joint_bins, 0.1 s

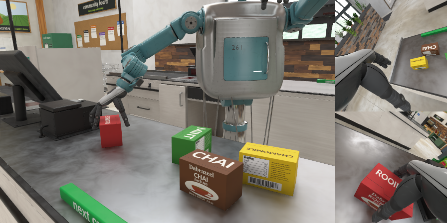R joints -6 61 -1 102 22 -81 97, 379 -566 60, 13 3 -99, 21 -98 0, 96, tips 15 -10 124, 21 104 125, 4 104 125. L joints 112 1 -75 81 -109 101 -105, 469 -55 440, 0 0 -100, -100 0 0, 96, tips 15 12 123, 21 -106 124, 4 -106 125. Torso joints 458. Camera 1228 -390 317, -97 3 -25, 4 100 -3

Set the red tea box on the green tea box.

128 128 128 128 128 128 128 200 128 131 128 128 125 128 128 125 128 128 128 128 128 128 128 128 255 128 128 128 128 128 128 128 128 128 128
